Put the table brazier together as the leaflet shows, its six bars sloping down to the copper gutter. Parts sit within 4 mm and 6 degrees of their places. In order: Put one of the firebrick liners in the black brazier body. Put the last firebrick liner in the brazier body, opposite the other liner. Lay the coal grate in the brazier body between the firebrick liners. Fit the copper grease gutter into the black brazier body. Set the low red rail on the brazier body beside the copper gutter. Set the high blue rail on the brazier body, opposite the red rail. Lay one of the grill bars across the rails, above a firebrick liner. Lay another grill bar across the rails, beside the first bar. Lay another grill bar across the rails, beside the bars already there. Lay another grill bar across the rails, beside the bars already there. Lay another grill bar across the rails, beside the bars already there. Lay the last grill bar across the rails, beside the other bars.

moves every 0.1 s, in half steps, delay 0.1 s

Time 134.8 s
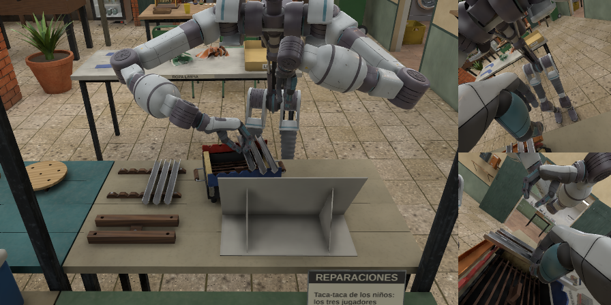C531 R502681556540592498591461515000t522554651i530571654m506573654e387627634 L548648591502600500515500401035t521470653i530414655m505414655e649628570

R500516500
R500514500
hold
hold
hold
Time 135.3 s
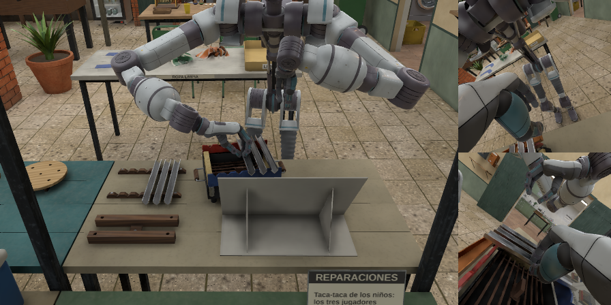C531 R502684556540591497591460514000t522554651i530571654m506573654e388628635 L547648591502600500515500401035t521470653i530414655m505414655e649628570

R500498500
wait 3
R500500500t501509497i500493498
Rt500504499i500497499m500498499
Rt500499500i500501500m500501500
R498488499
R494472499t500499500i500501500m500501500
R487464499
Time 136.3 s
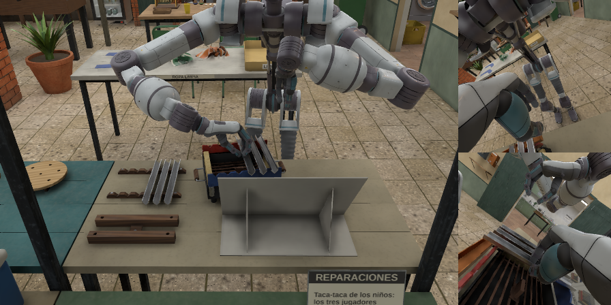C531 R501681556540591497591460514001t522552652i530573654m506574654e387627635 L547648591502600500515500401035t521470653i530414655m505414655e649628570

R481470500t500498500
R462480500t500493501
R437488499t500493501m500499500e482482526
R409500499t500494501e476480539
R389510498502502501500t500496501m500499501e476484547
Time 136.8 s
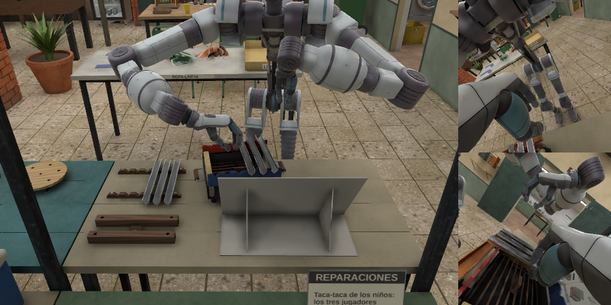C531 R488676556540591497591460514008t521545653i530573654m506574654e383623641 L548648591502600500515500401035t521470653i530414655m505414655e649628570

R374522499503504502500e477488549
R369530500504506500500e479490546
R369538500504506500500e484496542
R370542498504506500500e489498533
R371548501504506500500e492500525
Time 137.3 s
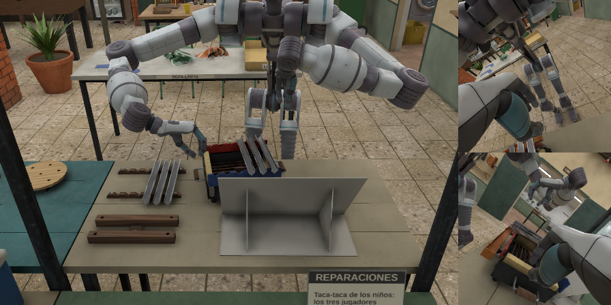C531 R455684555541591498591460509010t521543653i530573654m506573655e378621653 L547648591502600500515500401035t521470653i530414655m505414655e649628570

R374552503506506501500e496502518
R374554503505506503500e498506511
R376552504503506502500e501508505
R389558505504506500500e505514496
R405552503503504502500
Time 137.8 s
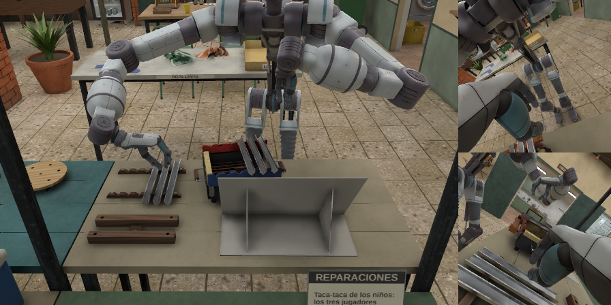C531 R422697556541591499591459502010t521543653i530573654m506573655e378623655 L547648591502600500515500401035t521470653i530414655m505414655e649628570

R433550502503502502500
R460544501502502504500
R484530500
hold
R500502500
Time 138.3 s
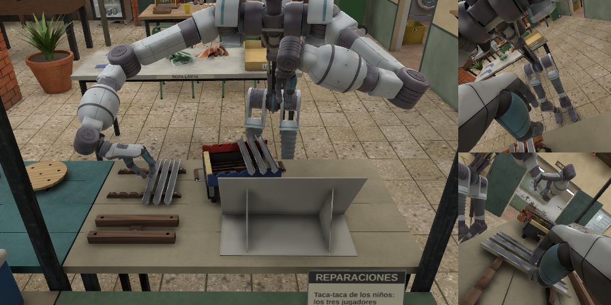C531 R412706556540591500591460500010t521543653i530573654m506573655e380627653 L547648591502600500515500401035t521470653i530414655m505414655e649628570

hold
R500502500
R500508500501500498500
R500518500
R500524500
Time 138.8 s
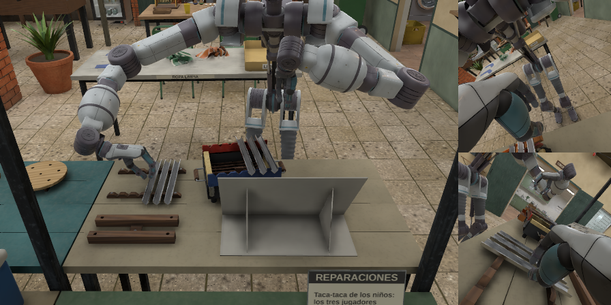C531 R412708557541591500591459500010t521543653i530573654m506573655e380628652 L547648591502600500515500401035t521470653i530414655m505414655e649628570

R500524500
R500520500
R500516500
R500510500
hold
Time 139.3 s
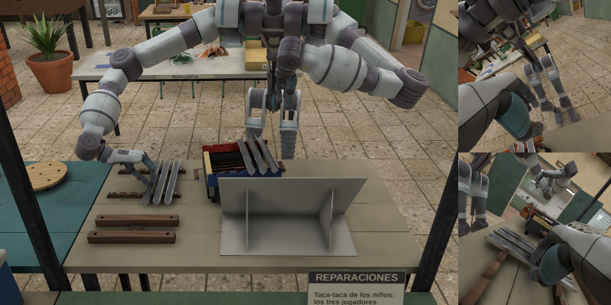C531 R412712557541591500591459500010t521543653i530574654m506573655e381630651 L547648591502600500515500401035t521470653i530414655m505414655e649628570

Rm500500499
Ri500499501
hold
hold
R500502500t500504500i500496499
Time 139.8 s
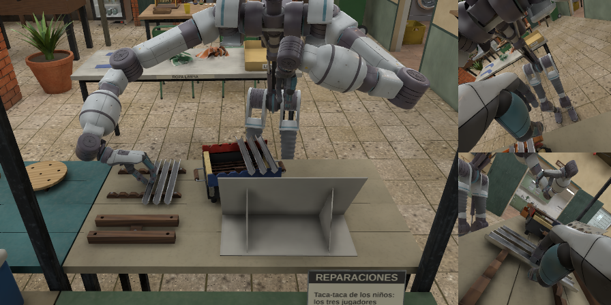C531 R412712557541591500591459500010t521543653i530573655m506574654e381630651 L547648591502600500515500401035t521470653i530414655m505414655e649628570

R500504500t500505500i500497499m500501500
R500506500t500505500
Rt500505500
Rt500503500m500501501
Rt500503498i500495498m500499500
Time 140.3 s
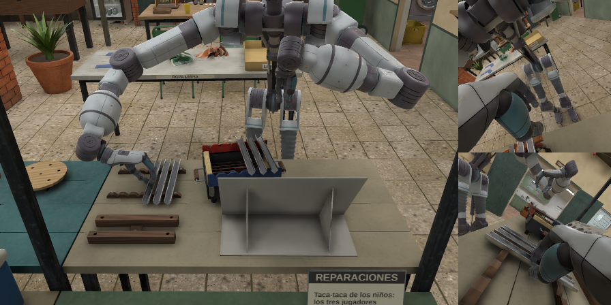C531 R412713557541591500591459500001t522551652i530572655m506573654e382631651 L548648591502600500515500401035t521470653i530414655m505414655e649628570

Rt501508496i500491497m500498499
Rt501513495i499488496m500496499
Rt501512496i499488496m500496499
Rt501511496
Ri500488496
hold
R498492499e496490500
R498474499e492480505
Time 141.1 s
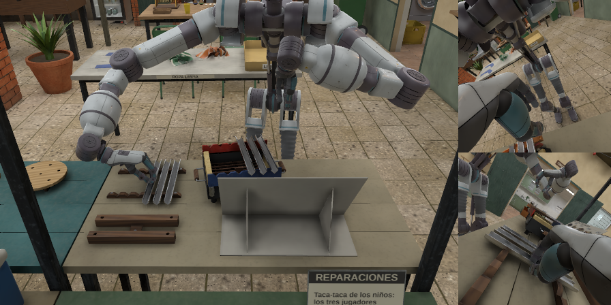C531 R412712557541591500591459500000t522553651i530571655m506572654e381630651 L548648591502600500515500401035t521470653i530414655m505414655e649628570

R507454497e489476510
R521442496e489476514
R543440495e489478514
R562434491499498497500e489476510
R578426487498496499500
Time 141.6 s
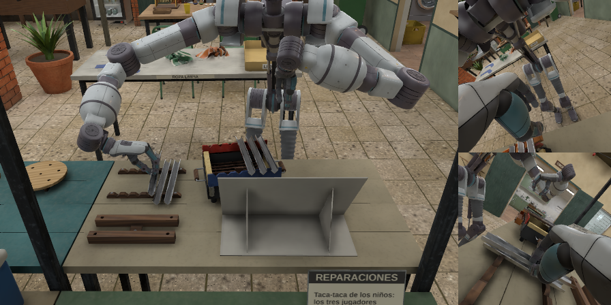C531 R420698555541591500591459500000t522553652i530569654m506572654e378624654 L547648591502600500515500401035t521470653i530414655m505414655e649628570

R593424486498494499500
R599420488496492500500
R604424491496490500500e500482484
R607428493497490498500e505484477
R612434493497490498500e508490472
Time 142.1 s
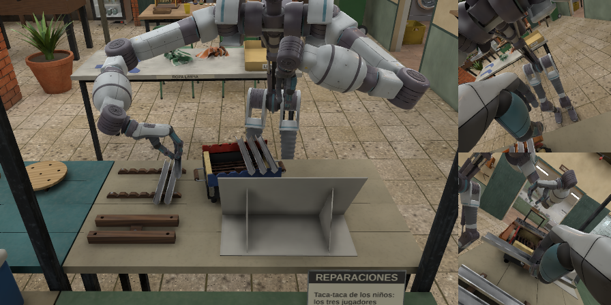C531 R446679553540592500591460508000t522553652i530569654m506572654e378619651 L547648591502600500515500401035t521470653i530414655m505414655e649628570

R618450499497490498500e510498469
R622464499497492498500e513504463
R621478501498494499500e517510461
R619494504498494499500e520516459
R605512508e522522464
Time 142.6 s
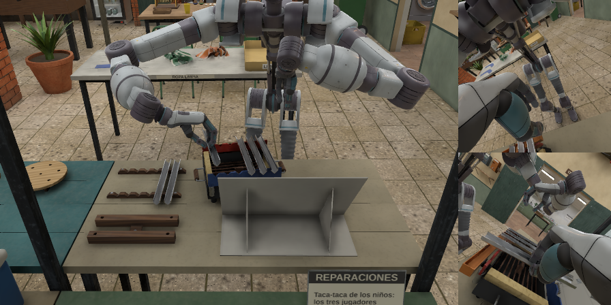C531 R477671553539592501591461516000t522553652i530569654m506572654e382620641 L547648591502600500515500401035t521470653i530414655m505414655e649628569

R586520505e520520470
R561526504e515518479
R536530503e510518487
R517526503e506514494
R505508499498500499500
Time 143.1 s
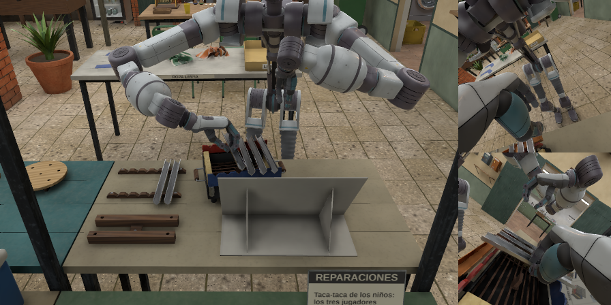C531 R492678554539592501591461516000t522553652i530569654m506572654e386625636 L547648591502600500515500401035t521470653i530414655m505414655e649628569

R500500500
hold
hold
Ri499491497m501496498
hold
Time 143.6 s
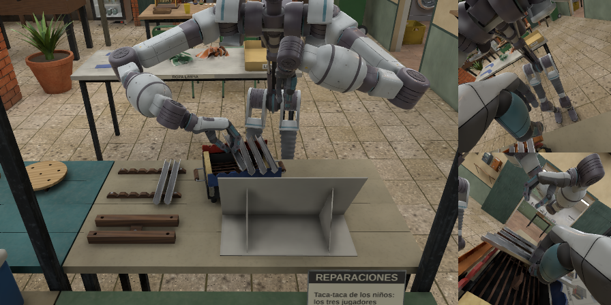C531 R492678554540592501591461516000t522553652i530569654m506573654e386625636 L547648591502600500515500401035t521470653i530414655m505414655e649628569

R500502500500504500500
R501508503498510499500
R502514504498512499500
R501520503498510499500
R502520501498506499500
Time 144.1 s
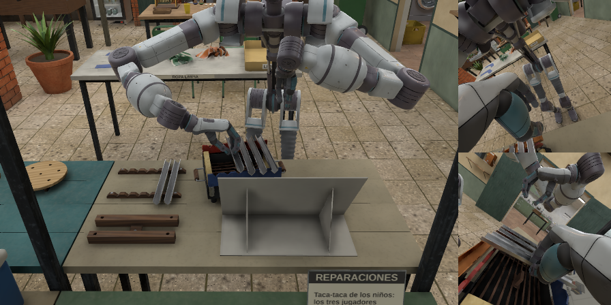C531 R492681554540592497591461510000t521553652i529569655m506572654e385626639 L547648591502600500515500401035t521470653i530414655m505414655e649628569

R500520500
R500510500
R500504500
hold
hold
Rt502511496
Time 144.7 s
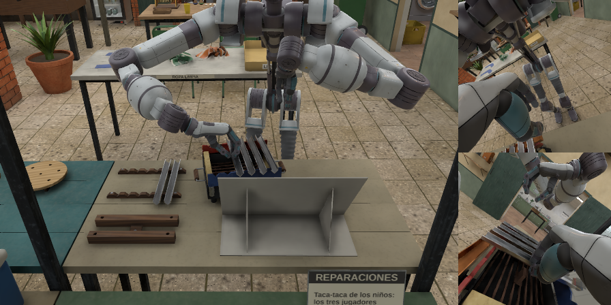C531 R492683554540592496591460510000t521552652i529570655m506573654e385627640 L547648591502600500515500401035t521470653i530414655m505414655e649628569

Rt501505498i500496498m500498499
Rt500499500i500501500m500501500
hold
Rm500501500
Rt500499500i500501500m500501500
Rt500498500m500502500
R498490499m500502500
R496472500i500501500m500502500
R488462500
